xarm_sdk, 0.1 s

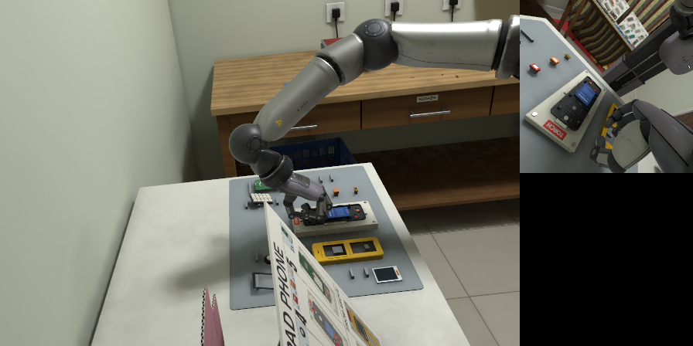R 473 -231 871, 0 -1 -100, -95 32 0, 8, tips 14 25 91, 15 54 92, 5 36 62, -9 34 55. Base. Camera 696 491 1418, -16 -85 -50, -97 24 -9
arm.set_servo_cartesian([473.2, -230.8, 870.9, -179.8, -0.6, -108.6])
arm.set_gripper_position(81)
arm.move_thumb(14.3, 24.7, 90.6)
arm.move_index(14.6, 53.6, 91.5)
arm.move_middle(5.2, 36.3, 61.9)
arm.move_ring(-8.5, 33.6, 55.0)
base.move(0.0, 0.0, 0.0)

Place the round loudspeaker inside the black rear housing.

arm.set_servo_cartesian([491.6, -219.7, 870.9, -174.0, -2.8, -85.7])
arm.set_gripper_position(83)
arm.move_thumb(14.3, 24.4, 90.7)
arm.move_index(14.1, 54.0, 91.6)
arm.move_middle(5.1, 36.4, 62.2)
arm.move_ring(-8.5, 33.6, 55.2)
base.move(-0.1, 0.1, 0.0)
